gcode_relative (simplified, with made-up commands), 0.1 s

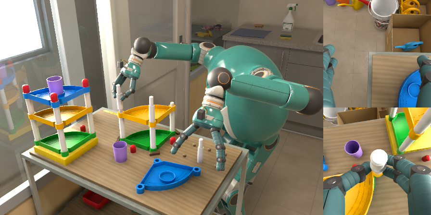R 627 31 236, 55 27 -79, 47 -88 3, 13, tips 0 -15 144, 12 14 146, -12 15 146. L 538 539 240, 46 33 -82, 57 -82 0, 126, tips 0 75 145, 12 -74 147, -12 -74 147. Base. Camera 891 1166 759, -33 -83 -45, -93 38 -2

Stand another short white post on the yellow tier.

T1 G91 G1 X-0.1 Y0.1 Z-4.2 A0.0 B0.0 C0.0 S0.3
